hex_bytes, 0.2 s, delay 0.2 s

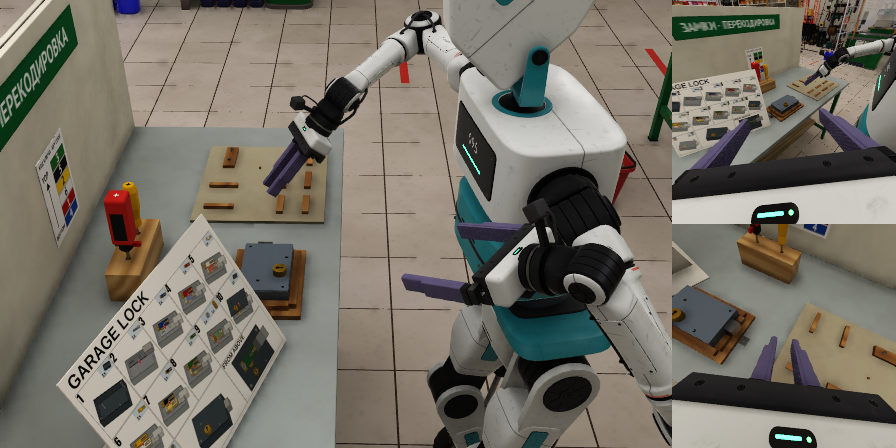R -144 951 1437, -61 76 -21, -32 1 95, 26. L 155 724 903, -64 41 65, 67 -13 74, 128. Base. Camera 1043, 0 59 81, 100 0 0

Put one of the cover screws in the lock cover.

843A6E8557127FE933CBC800800800800800800000800800800
